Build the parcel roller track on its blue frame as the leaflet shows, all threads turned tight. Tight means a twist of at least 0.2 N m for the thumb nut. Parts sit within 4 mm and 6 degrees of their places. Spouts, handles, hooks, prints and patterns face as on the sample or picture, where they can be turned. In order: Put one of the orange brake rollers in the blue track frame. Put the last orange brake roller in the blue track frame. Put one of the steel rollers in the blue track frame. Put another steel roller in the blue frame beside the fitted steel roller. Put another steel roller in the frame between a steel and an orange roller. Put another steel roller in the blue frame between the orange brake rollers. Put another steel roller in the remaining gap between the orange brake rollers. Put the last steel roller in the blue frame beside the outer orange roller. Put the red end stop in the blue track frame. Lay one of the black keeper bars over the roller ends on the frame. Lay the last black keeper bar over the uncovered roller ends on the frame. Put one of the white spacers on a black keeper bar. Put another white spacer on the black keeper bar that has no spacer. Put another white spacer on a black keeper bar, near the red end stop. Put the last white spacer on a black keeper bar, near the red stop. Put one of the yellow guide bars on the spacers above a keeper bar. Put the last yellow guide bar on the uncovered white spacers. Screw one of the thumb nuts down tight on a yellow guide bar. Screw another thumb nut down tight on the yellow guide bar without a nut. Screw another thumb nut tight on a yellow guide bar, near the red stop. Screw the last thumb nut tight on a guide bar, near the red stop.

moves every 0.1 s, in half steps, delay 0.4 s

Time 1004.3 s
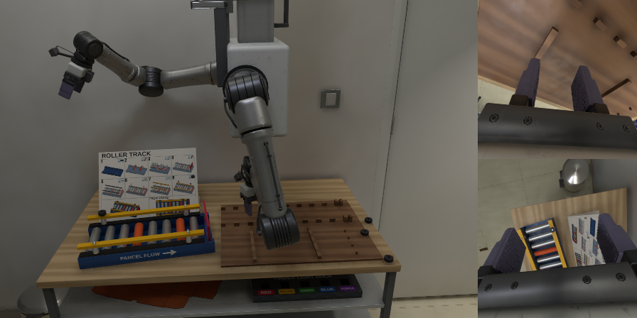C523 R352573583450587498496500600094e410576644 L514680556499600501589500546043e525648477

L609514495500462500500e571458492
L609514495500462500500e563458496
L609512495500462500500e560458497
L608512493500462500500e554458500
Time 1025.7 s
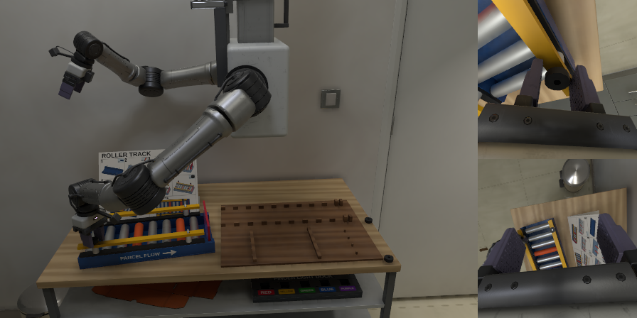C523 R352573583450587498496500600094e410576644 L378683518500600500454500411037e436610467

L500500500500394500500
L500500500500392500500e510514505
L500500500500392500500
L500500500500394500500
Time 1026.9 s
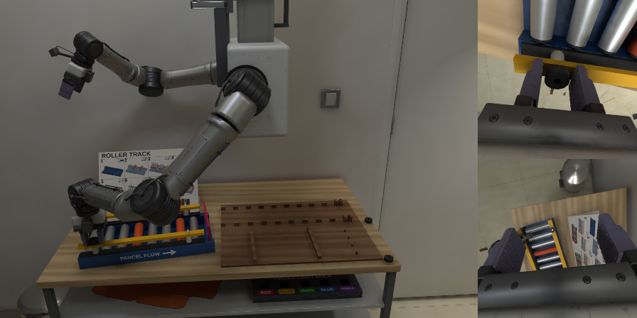C523 R352573583450587498496500600094e410576644 L378683518500600500596500526037e445623472

L501500502500394500500
L500500500500394500500
L500500500500394500500
L500502500498392501500e514520525
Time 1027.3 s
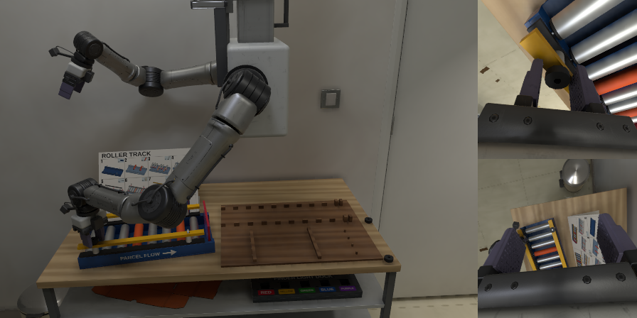C523 R352573583450587498496500600094e410576644 L378683518500600500548500588037e448628476

L500500500498392501500
L500500500500392500500
L501500502500394500500
L501500502500394500500
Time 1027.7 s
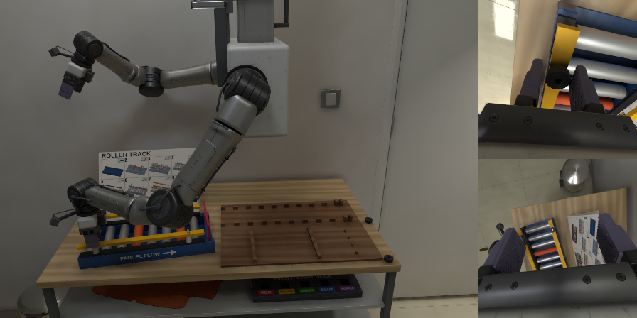C523 R352573583450587498496500600094e410576644 L378683518500600500470500595037e451634482

L500500500500394500500
L499500498500394500500
L500500500498394501486e510512541
L501500502498394501500
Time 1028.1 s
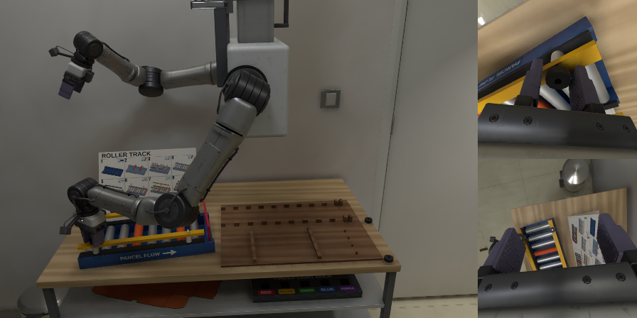C523 R352573583450587498496500600094e410576644 L378683518500600500410500545037e455638489

L500500500500400500500
L500500500500438500500
L500500500500478500500
hold
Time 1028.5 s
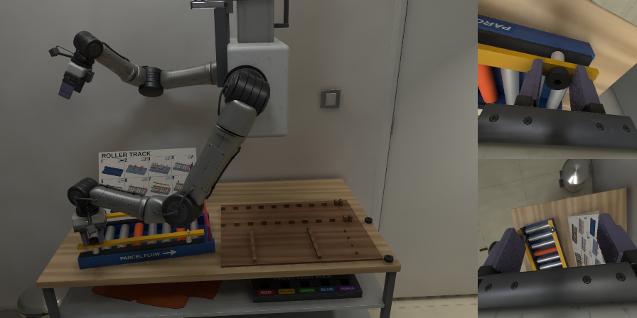C523 R352573583450587498496500600094e410576644 L378683518500600500406500467037e457641499

hold
hold
hold
L500500500500544500500
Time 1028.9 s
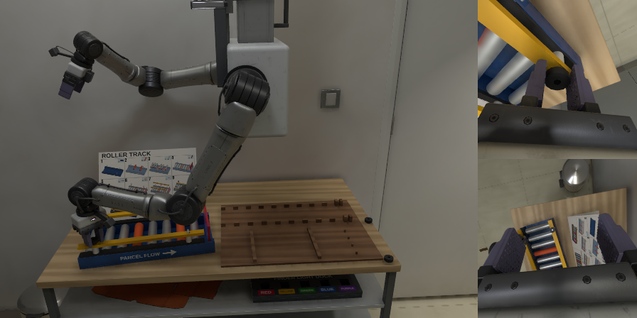C523 R352573583450587498496500600094e410576644 L378683518500600500432500427029e459643505

L500500500500590500500e491492455
L500500500500608500500
L501500502500606500500
L501500502500606500500
L502500501500608500500e486482452
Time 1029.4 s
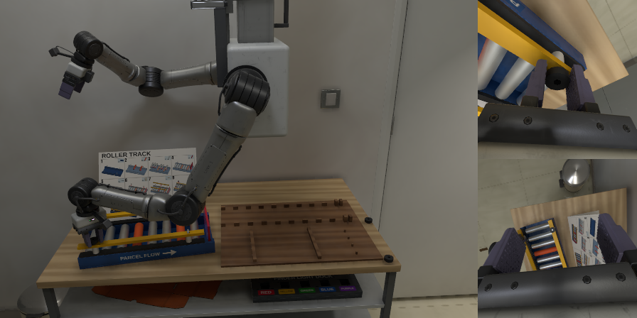C523 R352573583450587498496500600094e410576644 L378683518500600500417500444028e458642504

L502500501500608500500
L502500501500606500500
L502500501500606500500
L502500501500608500500
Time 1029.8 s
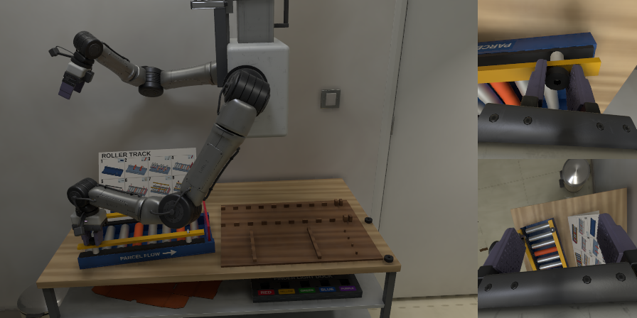C523 R352573583450587498496500600094e410576644 L378683518500600500402500520028e456640494

L502500501500608500500
L502500501500608500500
L504500501500608500500
L504500499500608500500
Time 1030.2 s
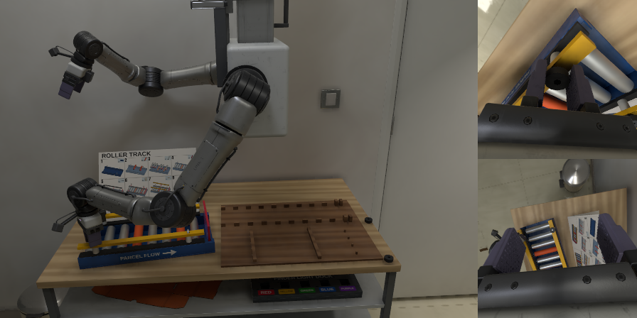C523 R352573583450587498496500600094e410576644 L378683518500600500438500579028e453635485

L504500499500606500500
L504500499500606500500e482472474
L504500499500608500500
L504500499500608500500
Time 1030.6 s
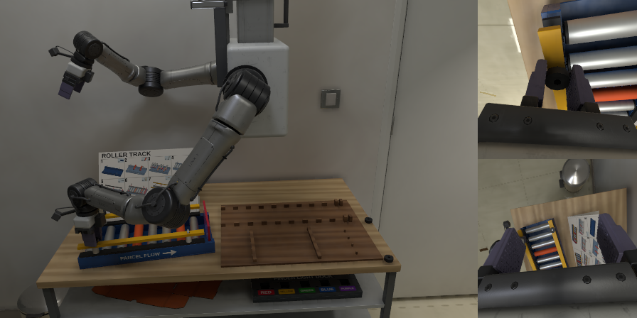C523 R352573583450587498496500600094e410576644 L378683518500600500524500597028e449631479

L504500499500606500500
L501500498500606500500
L501500498500608500500
L501500498498608501500
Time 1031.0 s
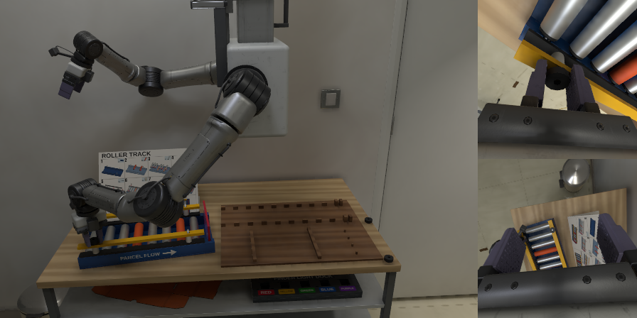C523 R352573583450587498496500600094e410576644 L378683518500600500587500550028e446625473

L501500498498608501500
L501500498500606500500
L501500498500606500500
L501500498500608500500
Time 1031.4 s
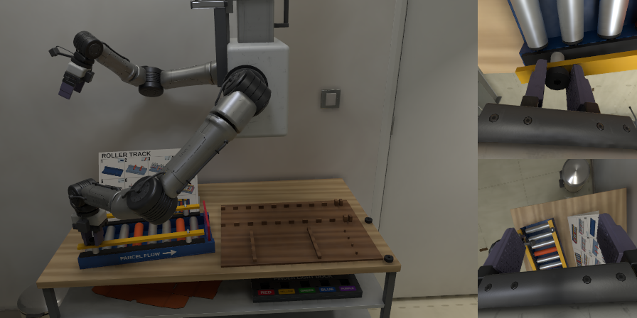C523 R352573583450587498496500600094e410576644 L378683518500600500596500472028e443620470

L499500498500608500500
L500500500500606500500
L500500500500608500500
L500500500501600502510
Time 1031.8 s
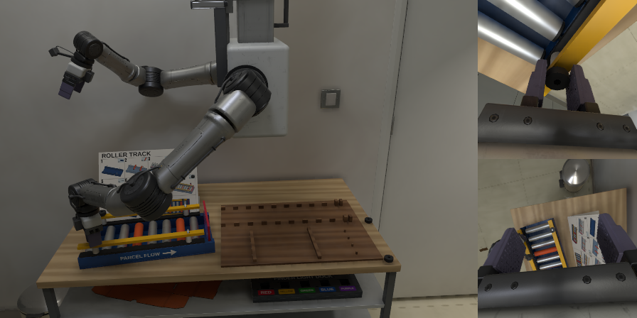C523 R352573583450587498496500600094e410576644 L378683518500600500547500411028e440616468

L500500500501562502509
L500500500500522500500
hold
L500500500500492500500
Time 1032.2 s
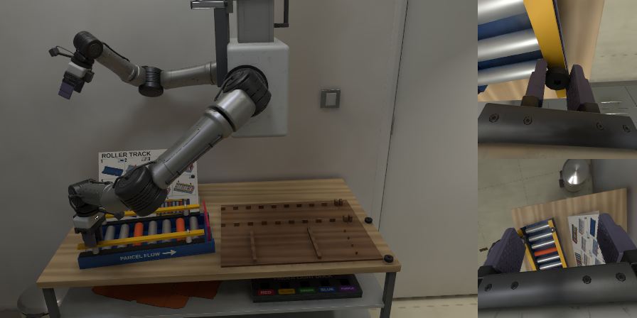C523 R352573583450587498496500600094e410576644 L378683518500600500469500405028e437612467

L500500500500456500500
L500500500500416500500e505510503
L501500502500396500500
L500500500500392500500
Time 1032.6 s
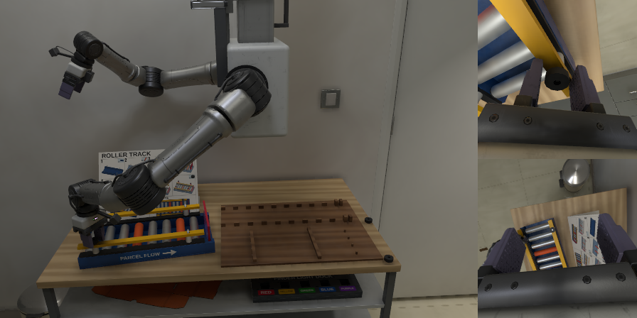C523 R352573583450587498496500600094e410576644 L378683518500600500453500412037e436610467

L500500500500392500500
L500500500500394500500
L500500500500394500500
L500500500500392500500
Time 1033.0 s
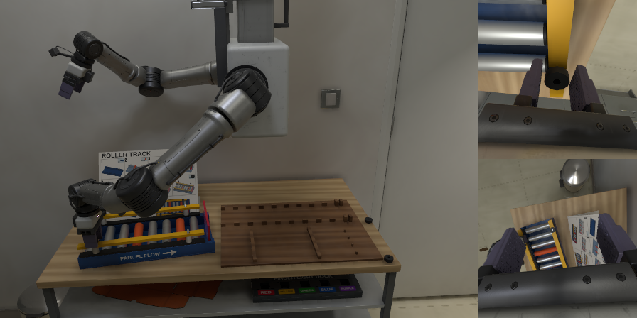C523 R352573583450587498496500600094e410576644 L378683518500600500513500401037e438612467

L500500500500392500500
L501500502500394500500
L500500500500394500500
L500502500499392498500
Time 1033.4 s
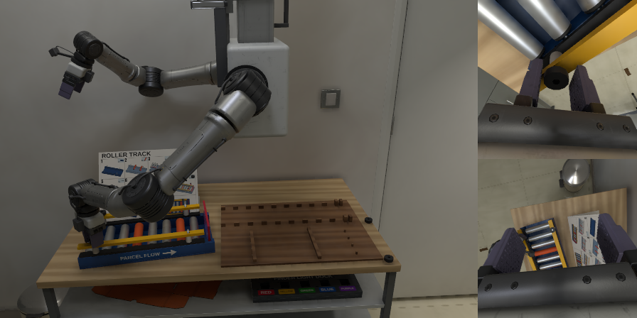C523 R352573583450587498496500600094e410576644 L378683518500600500580500440037e441617469

L500502500499392498500
L500500500500392500500e510518514
L500500500498394501500
L500498500498394501500
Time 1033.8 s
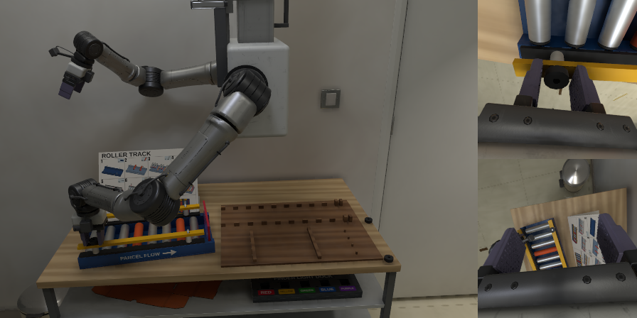C523 R352573583450587498496500600094e410576644 L378683518500600500599500516037e444622471

L501500502500392500500
L500500500500392500500
L500500500500394500500
L500502500500394500500
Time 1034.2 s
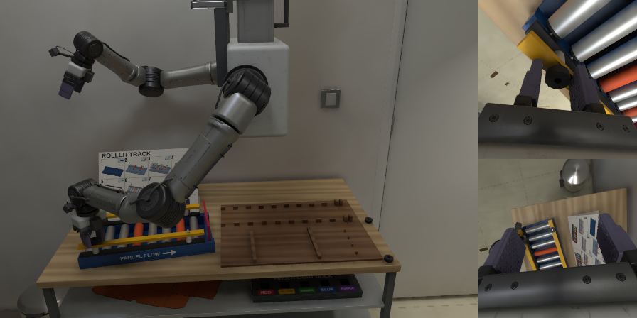C523 R352573583450587498496500600094e410576644 L378683518500600500557500582037e447626475

L500502500500392500500
L500500500500394500500
L500500500500392500500e513520530
L500500500498392501500
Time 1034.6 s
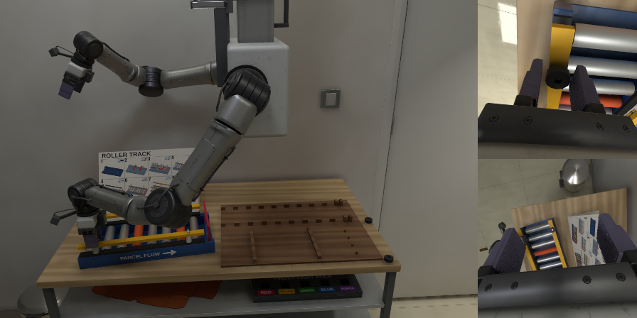C523 R352573583450587498496500600094e410576644 L378683518500600500480500598037e450632480

L500500500498394501500
L501498502500394500500
L500500500500392500500
L500500500500392500486
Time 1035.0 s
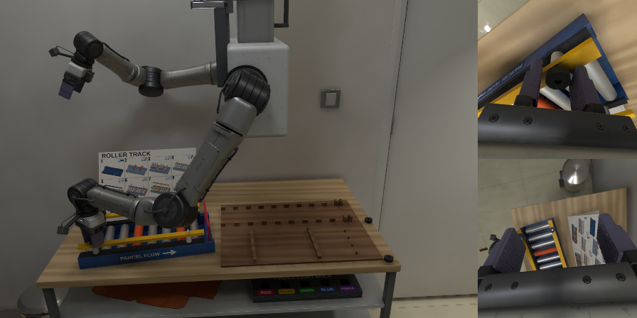C523 R352573583450587498496500600094e410576644 L378683518500600500415500553037e454637487

L500502500500394500500e511510543
L500500500498402501500
L500500500498438501500
L501500502500478500500
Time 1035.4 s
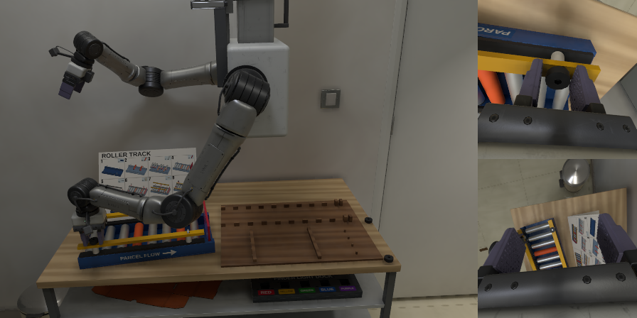C523 R352573583450587498496500600094e410576644 L378683518500600500403500476037e457641496

hold
hold
hold
L501500502500500500500
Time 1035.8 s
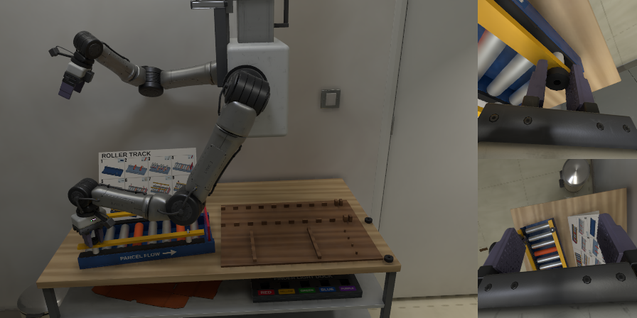C523 R352573583450587498496500600094e410576644 L378683518500600500432500427027e459642504

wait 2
L501500502500546500500
L501500502500590500500
L501500502500608500500e488488447
L501500502500610500500
L501500502500610500500
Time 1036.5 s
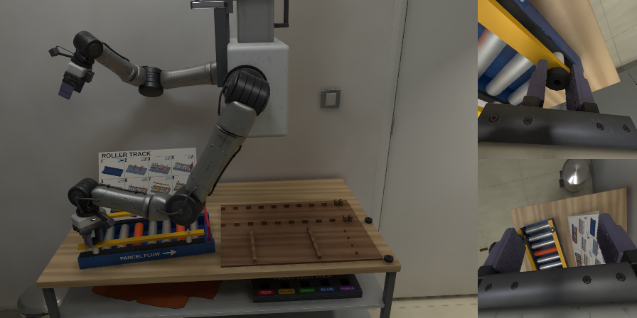C523 R352573583450587498496500600094e410576644 L378683518500600500429500429027e459642504

L501500502500608500500
L502500501500608500500
L502500501500608500500
L502500501500610500500e484476459
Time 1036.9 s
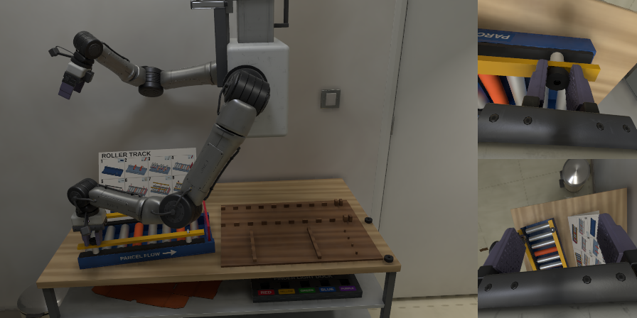C523 R352573583450587498496500600094e410576644 L378683518500600500400500502027e456640495

L502500501500608500500
L504500501500608500500
L504500501500608500500
L504500501500608500500
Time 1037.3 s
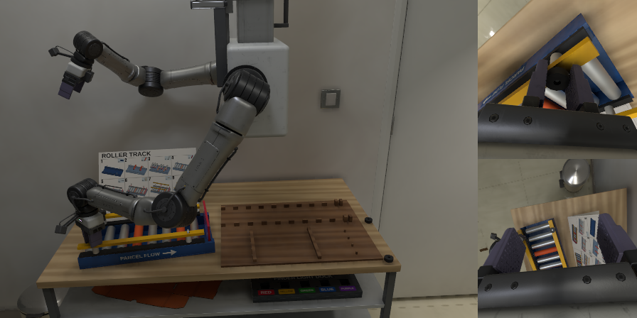C523 R352573583450587498496500600094e410576644 L378683518500600500433500574027e453636486

L504500501500608500500
L504500499500610500500
L504500499499610498500
L502500499500612500500
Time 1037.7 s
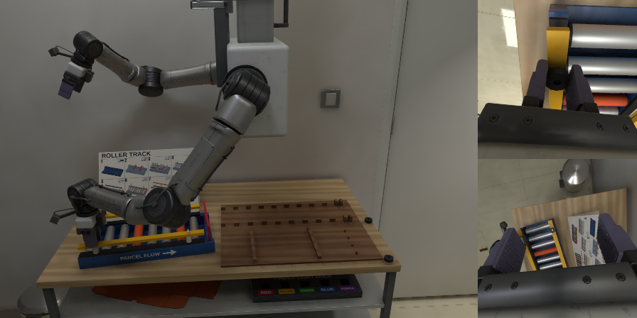C523 R352573583450587498496500600094e410576644 L377683518500600500508500600027e450631479

L499500502500612500500
L501500502500612500500
L502500501500610500500
L502500499500610500500
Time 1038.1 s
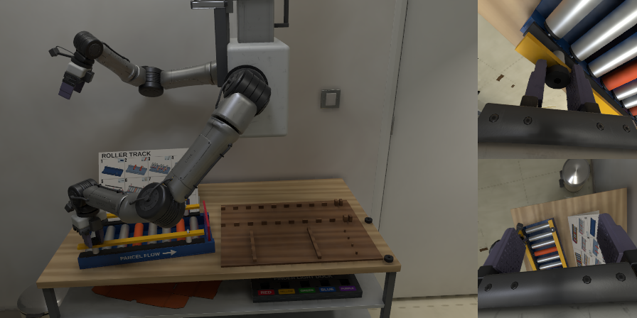C523 R352573583450587498496500600094e410576644 L378683518500600500577500564029e446626474

L502500501500612500500
L502500499500612500500
L502500499500610500500e484472488
L499500498500610500500
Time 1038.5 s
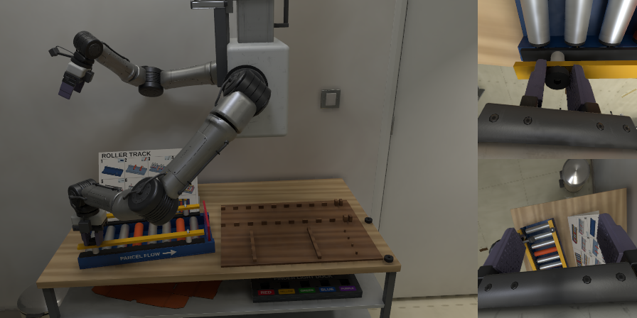C523 R352573583450587498496500600094e410576644 L378683518500600500599500488029e443621471

L499500498500604500500
L502500499500566500500
L502500499500524500500
hold
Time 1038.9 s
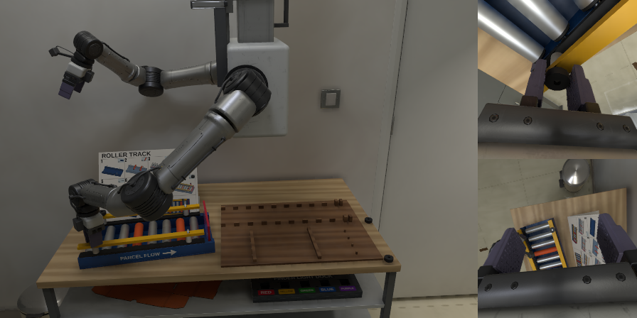C523 R352573583450587498496500600094e410576644 L378683518500600500559500419029e440616469

L500500500500502500500
hold
hold
L500500500500540500500
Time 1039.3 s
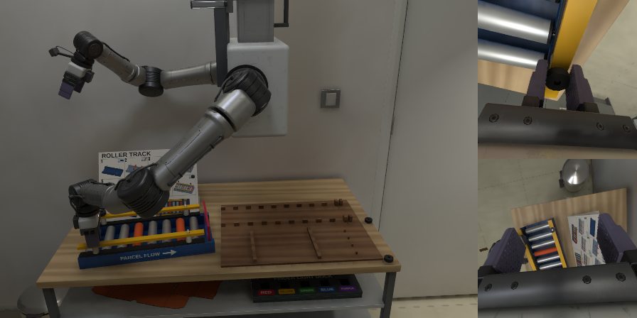C523 R352573583450587498496500600094e410576644 L378683518500600500524500403027e438613468

L500500500500572500500
L499500498500556500500
hold
L502500499500506500500
hold
L500500500500502500510
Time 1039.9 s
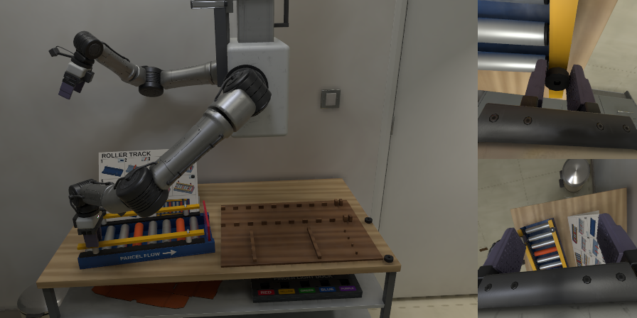C523 R352573583450587498496500600094e410576644 L378683518500600500498500400029e437612468

hold
hold
hold
hold
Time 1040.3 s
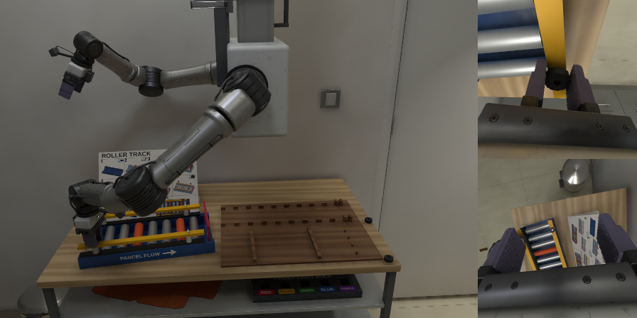C523 R352573583450587498496500600094e410576644 L378683518500600500489500401028e437612468

hold
L500496500
L500480500500498500500
L504462499500494500500
L515454500500484500500
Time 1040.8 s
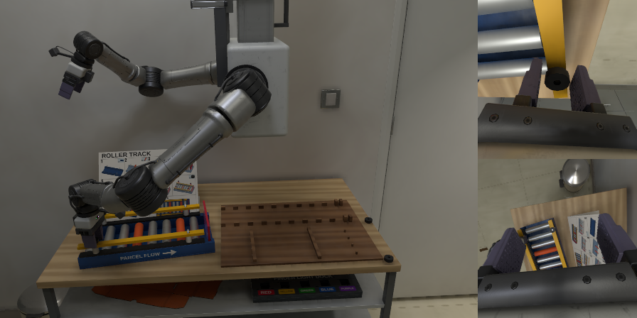C523 R352573583450587498496500600094e410576644 L378683518500600500489500401038e437612468

L534458500500474500500
L563476500500470500500
L589494498499468498500
L606504498499468498500
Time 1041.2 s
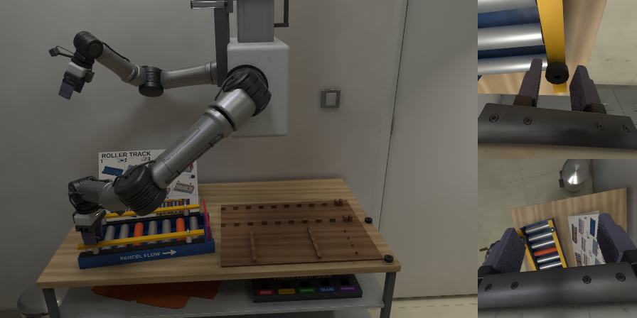C523 R352573583450587498496500600094e410576644 L378679518500600500490500400038e437610466

L610506498500470500500
L610506498502470499500
L613504500502468499500
L613504500499468498500
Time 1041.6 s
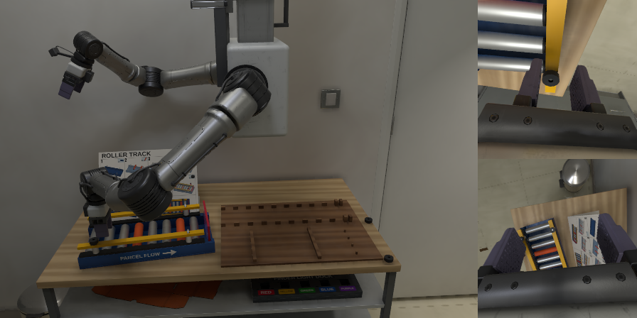C523 R352573583450587498496500600094e410576644 L391673518500600500512500401038e443610457

L611506500499470498500
L610506498500470500500
L610504498500470500500
L612504498499468498500
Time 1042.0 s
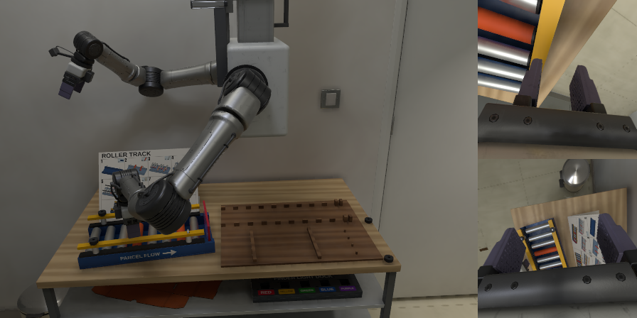C523 R352573583450587498496500600094e410576644 L415674517499600500535501406038e456614448

L610506498499468498500
L611506500500470500500
L611508500500470500500
L610510498500470500500
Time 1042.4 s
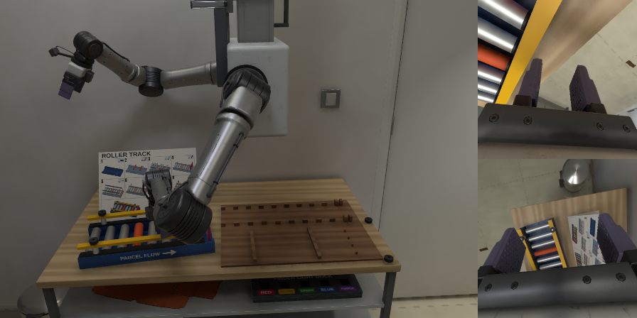C523 R352573583450587498496500600094e410576644 L439675517499600500555500417038e468617442

L610510498500470500500
L612510498499470498500
L613512500499468498505
L610512498500468500500
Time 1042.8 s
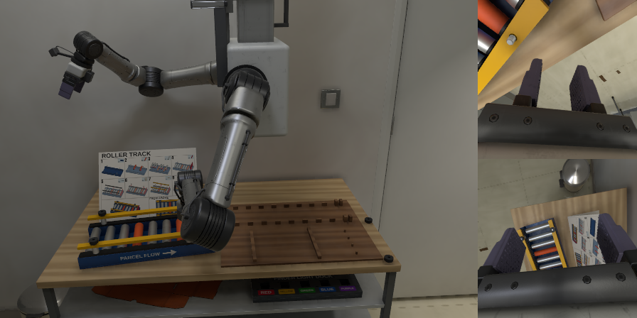C523 R352573583450587498496500600094e410576644 L463676517499600500573500432038e482620438

L610512498500470500500
L610512498500470500500
L609512501500470500500e566496499
L611510500502470499500
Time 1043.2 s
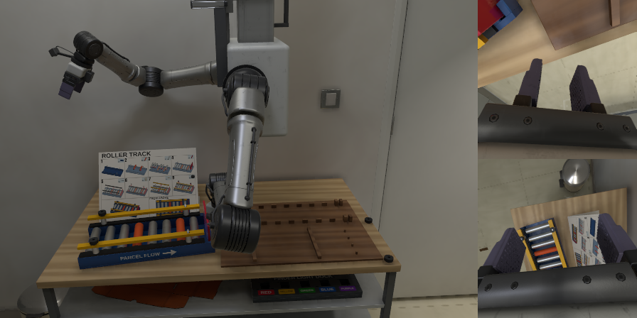C523 R352573583450587498496500600094e410576644 L488679517500600500587500451038e498622437

L610510498500470500500
L612512498499470498500
L610512498500470500500
L608512499500470500500
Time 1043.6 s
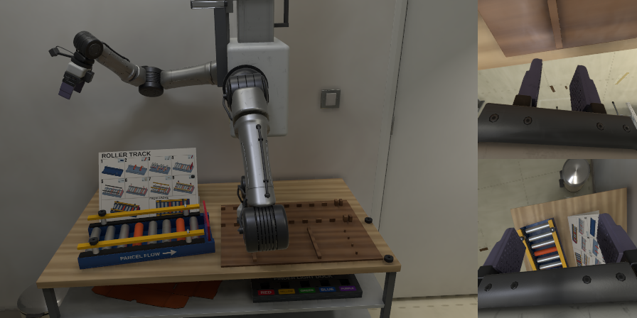C523 R352573583450587498496500600094e410576644 L512681517500600500596500472038e514621436

L610512498500468500500
L611512500500468500500e552490514
L610510498500470500500
L610510498499470498500
